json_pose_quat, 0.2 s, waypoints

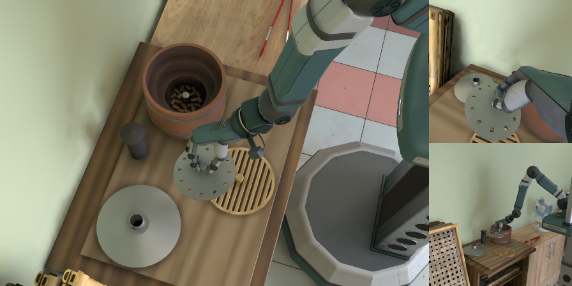R 505 273 190, 3 47 -88, 100 -7 0, 9, tips 15 34 124, 21 59 125, 4 58 125. Camera 370 659 1331, 10 -36 -93, -96 -28 0
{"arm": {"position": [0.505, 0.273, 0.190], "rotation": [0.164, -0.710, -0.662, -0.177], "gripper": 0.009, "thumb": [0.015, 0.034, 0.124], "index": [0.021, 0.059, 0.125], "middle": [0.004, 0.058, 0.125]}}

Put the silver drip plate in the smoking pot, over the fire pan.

{"arm": {"position": [0.530, 0.226, 0.202], "rotation": [0.152, -0.741, -0.628, -0.182], "gripper": 0.000, "thumb": [0.016, 0.042, 0.122], "index": [0.020, 0.053, 0.124], "middle": [0.004, 0.056, 0.124]}}
